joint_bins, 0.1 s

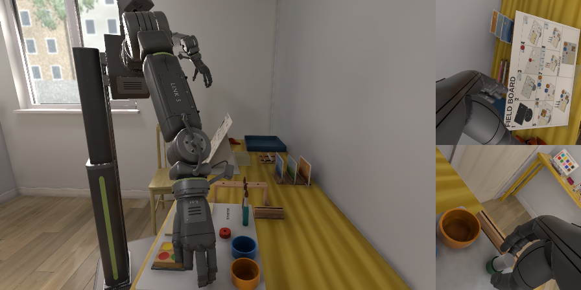R joints -2 95 -79 63 78 -15 107, 111 -792 117, 1 3 -100, -19 -98 -3, 28, tips 13 19 104, 20 60 106, 6 60 105, -8 34 54, -18 33 49. L joints 133 37 -113 128 -83 68 -155, 402 101 440, 6 47 -88, -56 74 36, 81, tips 13 10 103, 18 -89 104, 3 -90 105, -11 -90 102, -24 -88 86. Torso joints 846. Base. Camera 20 -1077 406, 37 89 -25, 92 -38 0

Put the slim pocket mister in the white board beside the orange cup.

128 132 128 132 126 128 131 90 128 128 128 128 128 128 128 128 128 128 128 128 128 128 128 128 128 128 128 128 128 128 255 128 128 128 128 128 128 128 128 128 128 128 128 128 128 128 128 128 128 128
